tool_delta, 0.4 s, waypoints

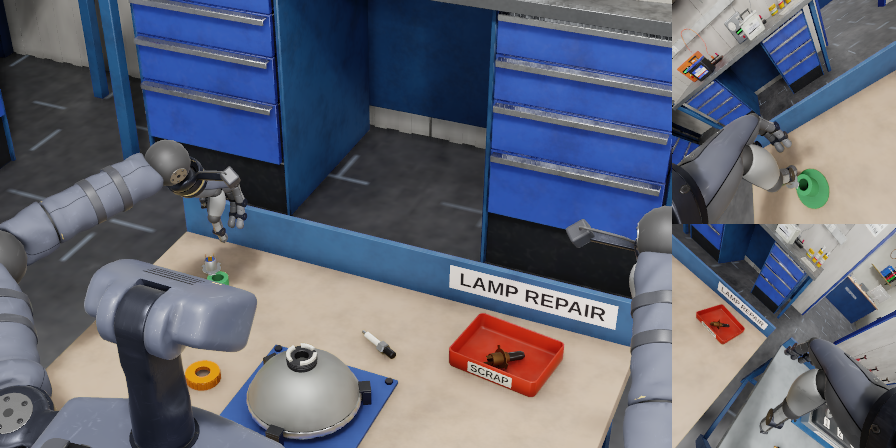R 376 931 1152, 0 100 0, 33 0 95, 96, tips 15 -12 123, 21 106 124, 4 106 125, -13 107 122, -28 104 102. L -221 1094 1623, 10 99 0, -41 4 -91, 28, tips 15 -25 124, 24 -68 125, 6 -68 125, -10 -40 66, -21 -39 60. Camera 1251, -2 56 83, 100 3 0

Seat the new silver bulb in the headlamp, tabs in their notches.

R500500500500500500500 L455502524495490507501t500500500i500499500m500500500r500500500l500500500
